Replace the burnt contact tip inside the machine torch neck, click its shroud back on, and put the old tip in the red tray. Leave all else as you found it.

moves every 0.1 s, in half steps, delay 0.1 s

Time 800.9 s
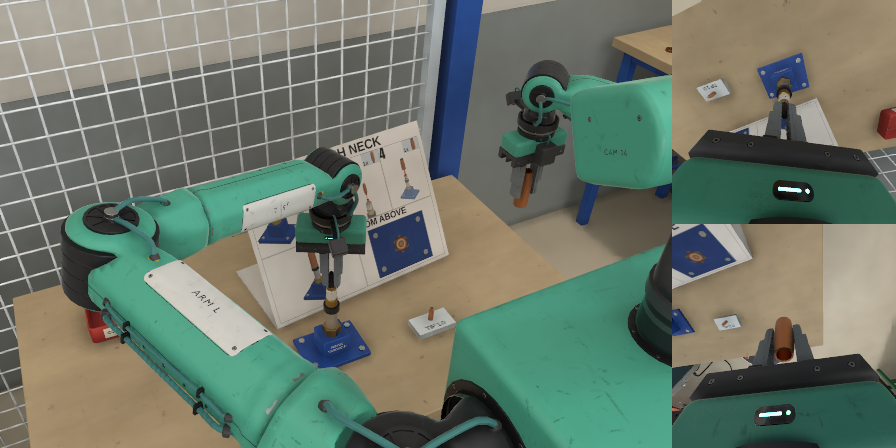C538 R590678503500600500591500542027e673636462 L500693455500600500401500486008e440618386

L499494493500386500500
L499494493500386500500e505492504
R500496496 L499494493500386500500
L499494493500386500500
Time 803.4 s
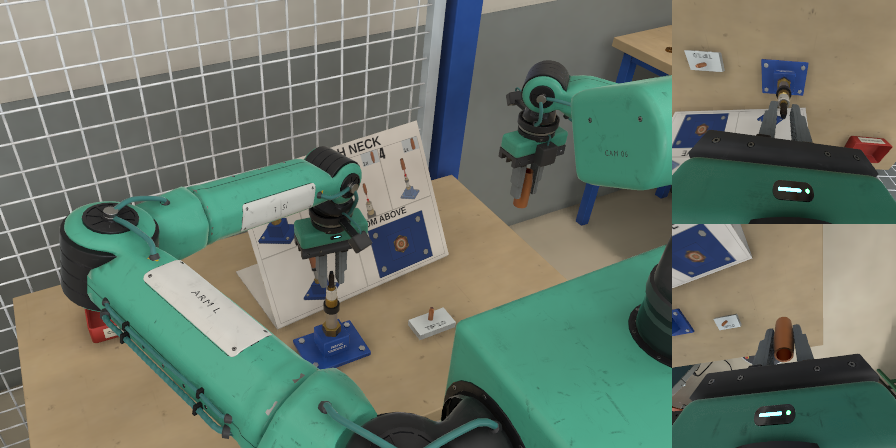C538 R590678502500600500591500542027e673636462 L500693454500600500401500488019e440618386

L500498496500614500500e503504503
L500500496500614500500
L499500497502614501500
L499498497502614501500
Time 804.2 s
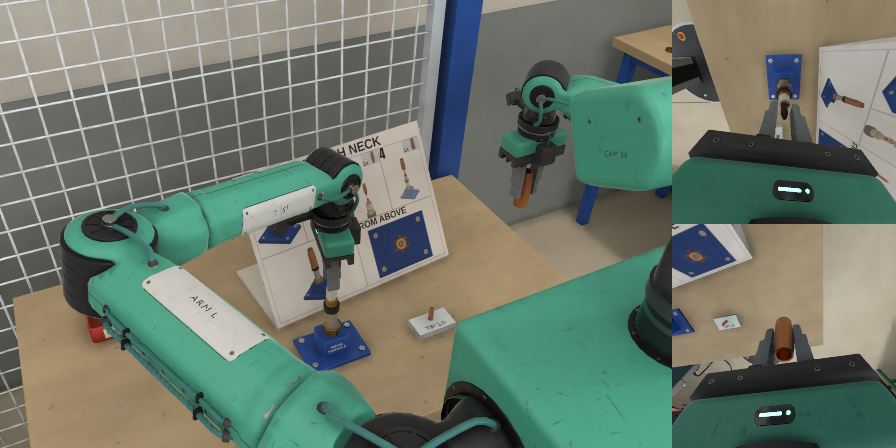C538 R590678502500600500591500542027e673636462 L500693454500600500497500600019e440620386

L500500496500614500500
L499498497500614500500
L499498497500614500500e503502503
L499500497500616500500
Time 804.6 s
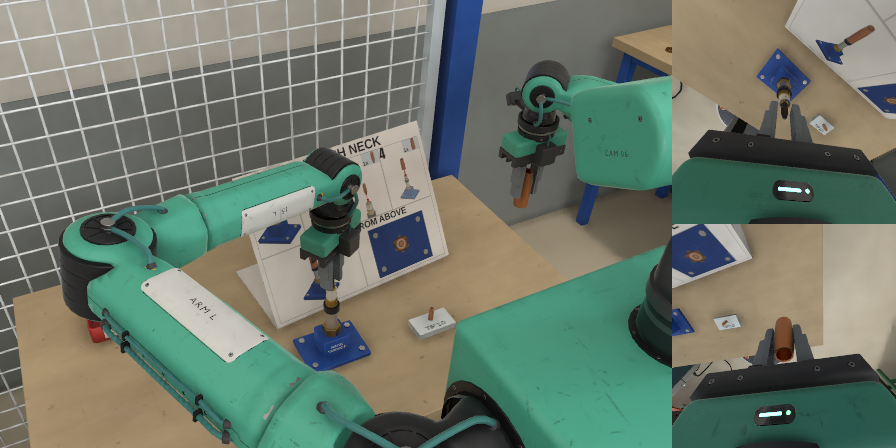C538 R590678502500600500591500542027e673635462 L500693454500600500571500570019e439621385

L502500496500616500500
L500500496499614502500
L499498497501606503481
L499498497502568501500
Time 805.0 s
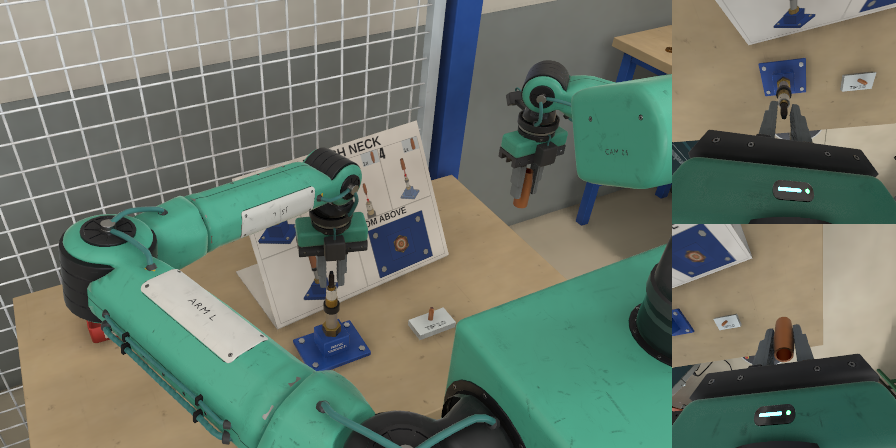C538 R590678502500600500591500542027e673635462 L500693454500600500600500495015e439622385

L499498497500518500500e505494504
L499498497500458500500
L499498497500414500500
L499496497501392498500
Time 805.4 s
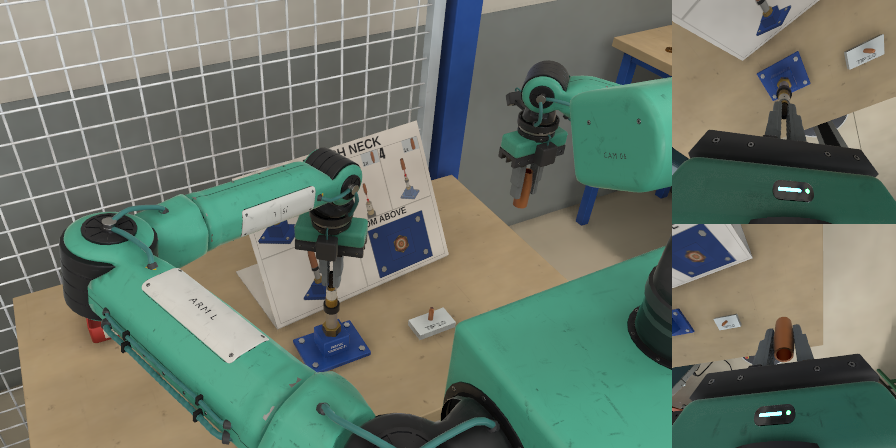C538 R590678502500600500591500542027e673636462 L500693454500600500600500496008e439621385

L499496497500388500500
L499496497500388500500
L499496497500388500500e503496503
L499496497501388498500
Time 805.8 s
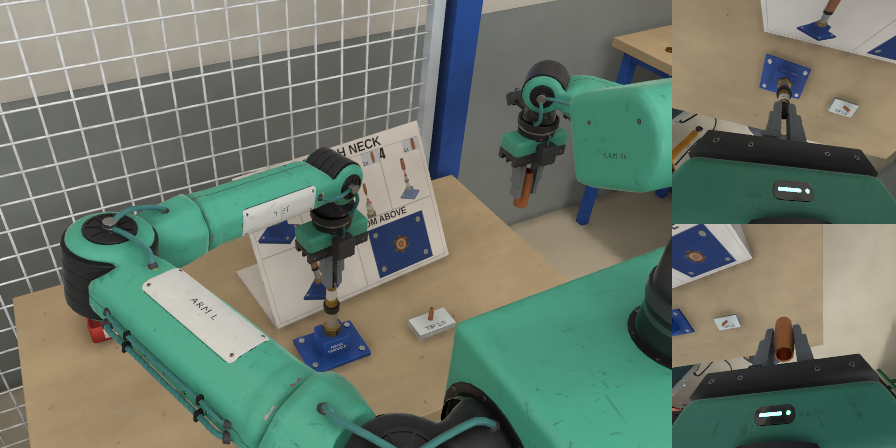C538 R590678502500600500591500542027e673636462 L500693454500600499572500569008e440621386

L499496497502388501500
L499496497500388500500
L497496497501388498500e502492501
L497496497503388499500
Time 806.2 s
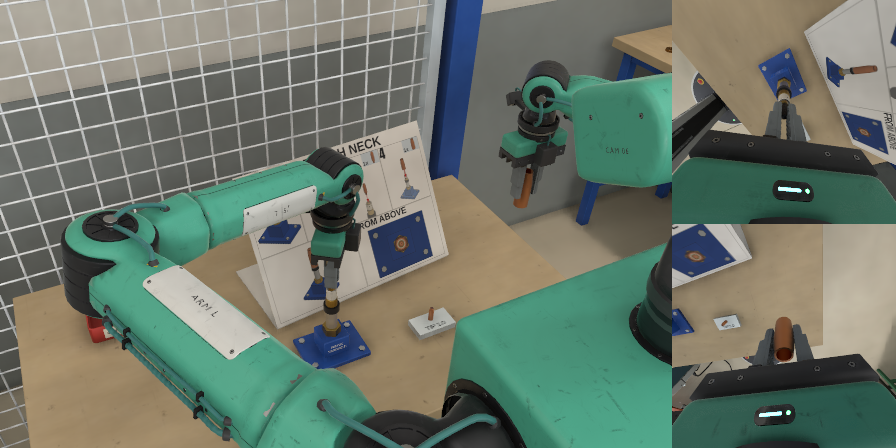C538 R590678503500600500591500542027e673635462 L500693454500600499499501600008e440620386

L497496497500388500500
L498496495500390500500
L498494495502388501500
L498494495500388500500
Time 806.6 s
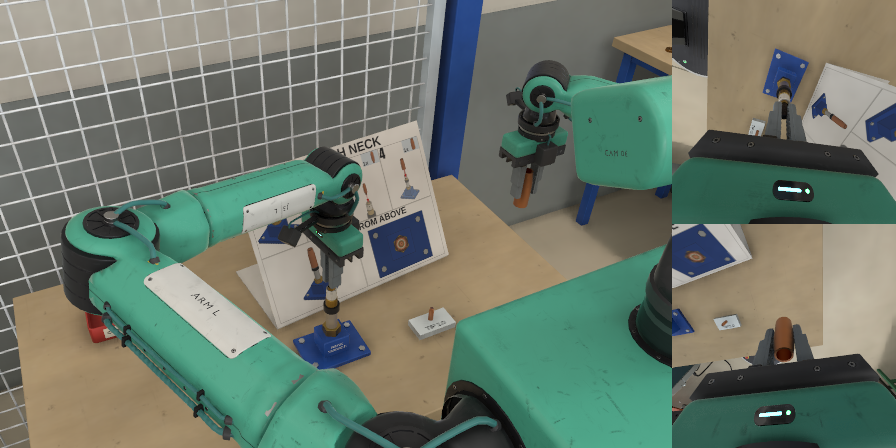C538 R590678503500600500591500542027e673636462 L500693455500600500427500569008e440619386

L498494495500388500500e505492504
L500494496502388501500
L500494496502388501500
L500494496501388498500
